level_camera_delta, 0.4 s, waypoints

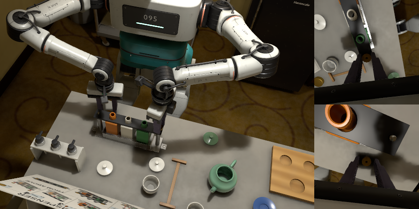R -143 1090 750, 0 100 0, -100 0 6, 42. L 57 973 614, 0 100 0, 42 0 91, 25. Base. Camera 1110, 4 81 59, 100 -5 0

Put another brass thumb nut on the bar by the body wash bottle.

R501506500500500500460 L500501500500500500476
